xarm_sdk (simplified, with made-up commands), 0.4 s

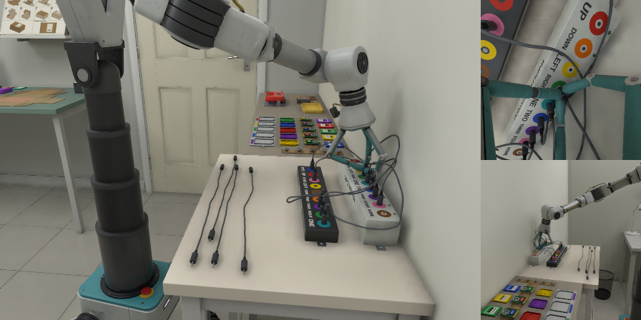R 719 22 57, 26 4 -97, 96 14 26, 5, tips 0 -5 164, 11 3 169, -9 5 168. Base. Camera 610 -817 426, -24 90 -38, 97 25 0
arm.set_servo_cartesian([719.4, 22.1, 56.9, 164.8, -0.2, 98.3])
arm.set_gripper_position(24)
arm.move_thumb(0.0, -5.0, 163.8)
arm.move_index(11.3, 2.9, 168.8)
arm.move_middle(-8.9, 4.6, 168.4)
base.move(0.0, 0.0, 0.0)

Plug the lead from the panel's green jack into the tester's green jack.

arm.set_servo_cartesian([717.4, 21.4, 49.1, 164.9, 0.0, 98.3])
arm.set_gripper_position(0)
arm.move_thumb(0.0, -1.3, 162.2)
arm.move_index(-5.1, -3.1, 159.9)
arm.move_middle(5.6, -2.9, 159.6)
